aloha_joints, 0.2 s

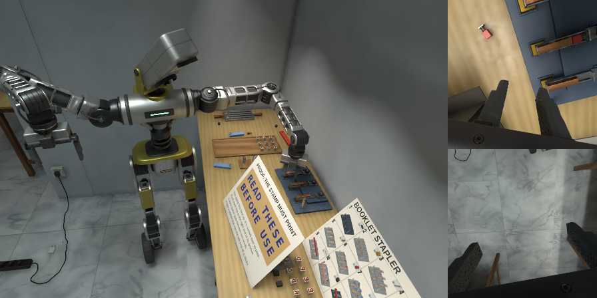R joints 3 124 20 112 130 -96 29, 317 -340 421, 0 0 -100, 0 100 0, 110. L joints 68 92 -81 94 90 -76 -37, 338 533 139, 0 0 -100, 62 78 0, 37. Torso joints 462. Base. Camera 1100 -70 1009, -73 26 -63, 31 95 4
[1.178, 1.611, -1.416, 1.635, 1.574, -1.334, -0.647, 0.33, 0.048, 2.158, 0.352, 1.950, 2.266, -1.674, 0.509, 1.00, 0.462, 0.000, 0.000, 0.000]

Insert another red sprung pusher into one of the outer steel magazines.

[1.152, 1.656, -1.416, 1.700, 1.574, -1.309, -0.957, 0.33, 0.048, 2.158, 0.352, 1.950, 2.266, -1.674, 0.509, 1.00, 0.462, 0.000, 0.000, 0.000]
